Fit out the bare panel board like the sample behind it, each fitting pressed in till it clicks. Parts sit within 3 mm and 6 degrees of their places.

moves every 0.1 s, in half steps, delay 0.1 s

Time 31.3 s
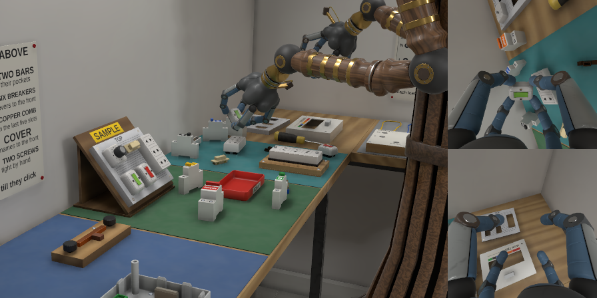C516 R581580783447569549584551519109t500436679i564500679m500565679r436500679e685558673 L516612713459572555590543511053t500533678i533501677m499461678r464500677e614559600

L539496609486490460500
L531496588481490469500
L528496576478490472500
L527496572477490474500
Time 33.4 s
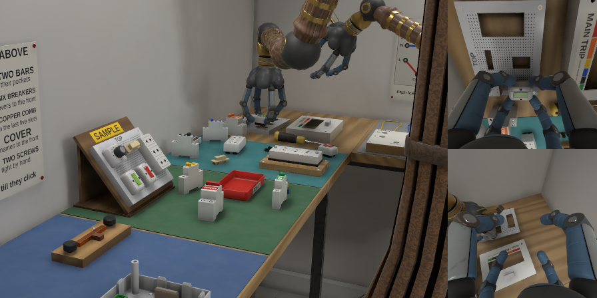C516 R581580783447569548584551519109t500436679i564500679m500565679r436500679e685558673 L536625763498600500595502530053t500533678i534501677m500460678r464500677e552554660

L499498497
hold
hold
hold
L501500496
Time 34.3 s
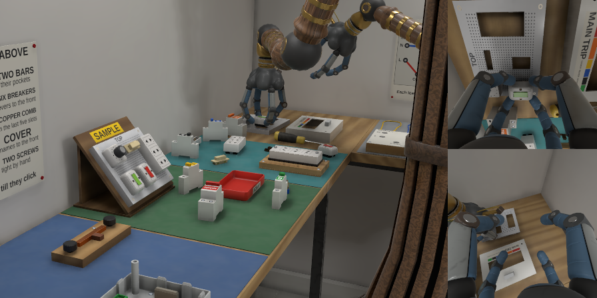C516 R581580783447569548584551519109t500436679i564500679m500565679r436500679e685558673 L536627763497600501595502530053t500533678i534500678m500460678r464500677e552555660

L501510498
L501508498
L501506498
hold
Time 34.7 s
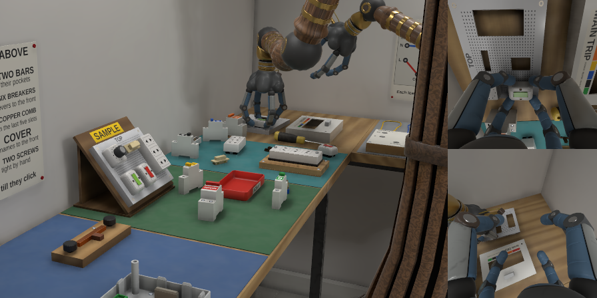C516 R581580783447569548584551519109t500436679i564500679m500565679r436500679e685558673 L536629763498600500595502530053t500533678i534501678m500460678r464500677e552555660

hold
Lt500493497i494496498m500514495r509500497
Lt500497499i497498499m500506498r504500499
Lt500501500i501500500m500499500r499500500
Lm500499500
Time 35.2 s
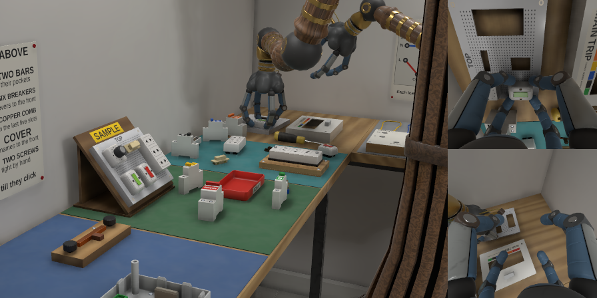C516 R581580783447569548584551519109t500436679i564500679m500565679r436500679e685558673 L536629763498600501595502530055t500534678i535501678m500459679r463500678e552555660

Lt500502500i502500500m500499500r498500500
Lt500502500i503500500m500498500r498500500
Lt500505500i505500500m500496500r496500500
Lt500509500i508499500m500493499r493500500
Lt500509500i507499501m500496500r494500501
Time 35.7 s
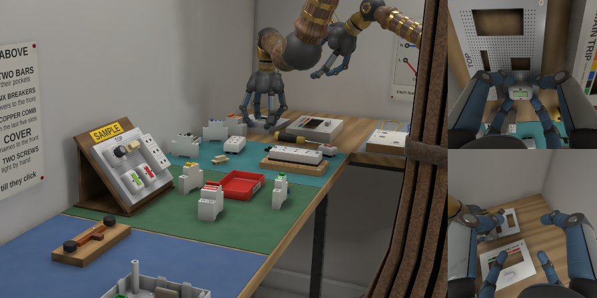C516 R581580783447569548584551519109t500436679i564500679m500565679r436500679e685558673 L536629763498600501595502530062t500538678i539501678m500456679r460500677e552555660

Lm500499500
Lm500502501
L501488498501500498500m500502500
L501478498i501500500
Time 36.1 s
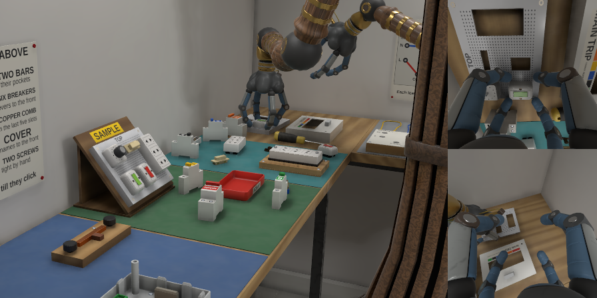C516 R581580783447569548584551519109t500436679i564500679m500565679r436500679e685558673 L536629763498600501595502530072t500545678i544500679m500454679r455500678e552555660

L496472499499500497500
L492472498499500497500
L492480498
hold
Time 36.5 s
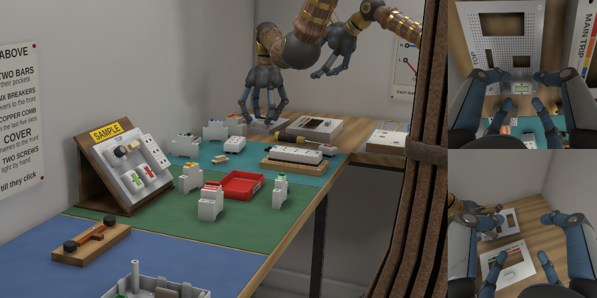C516 R581580783447569548584551519109t500436679i564500679m500565679r436500679e685558673 L535623763499600500595500530071t500545678i545500679m500455679r455500678e551554660

hold
Lt500497500i496500500m500504500r503500500
L501498498t500491500i490500500m500510500r509500500
Lt500489500i488500500m500512500r511500500
Lt500489500i488500500m500512500r511500500
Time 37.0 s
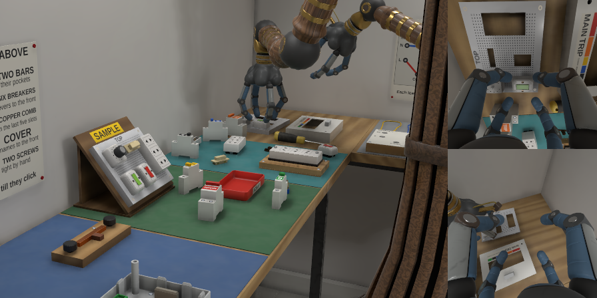C516 R581580783447569548584551519109t500436679i564500679m500565679r436500679e685558673 L535623763499600500595500530060t500540678i539500679m500460679r460500679e551554660

Lt500489500i488500500m500512500r511500500
Lt500498499i495500498m500504498r504500498
Lt500486494i479500490m500521490r521500491
Lt500498500i498500500m500503500r503500500
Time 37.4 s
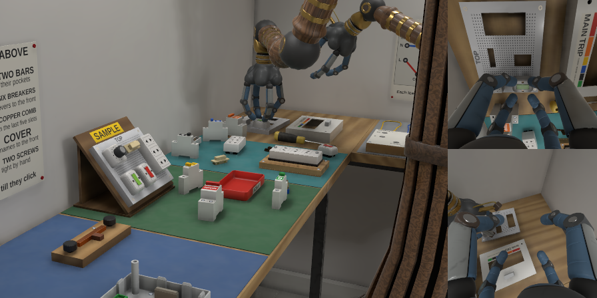C516 R581580783447569548584551519109t500436679i564500679m500565679r436500679e685558673 L535623763500600500595500530038t500529678i527500678m500472678r471500677e551554660

hold
Li505500503m500494503r495500503
Lt500487493i481500489m500519489r519500489
Lt500501500i501500500m500500501r499500500
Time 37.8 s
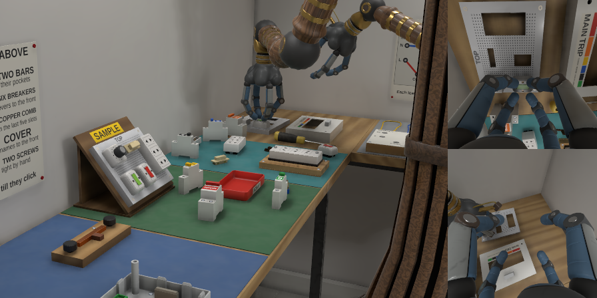C516 R581580783447569548584551519109t500436679i564500679m500565679r436500679e685558673 L535623763499600500595500530031t500526678i524500677m500476677r475500677e551554660

Lt500492496i488500494m500512494r511500494
Lt500488494i483500490m500517490r516500491
L501502498t500502503i507500505m500493504r495500505
L501512498t500504503i505500504m500497504r495500504
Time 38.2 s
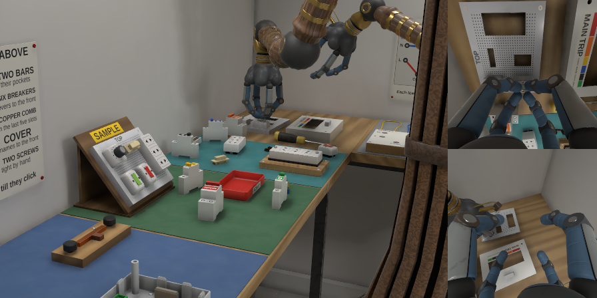C516 R581580783447569548584551519109t500436679i564500679m500565679r436500679e685558673 L535623763499600500595500530004t500514672i510501670m500490671r489501670e551554660

L501522498t500510505i513499507m500487507r488499507
L501526498t500504503r492500504
L501534496t500505503i510499505m500490505r491499505
L501534498t500506504r490500505
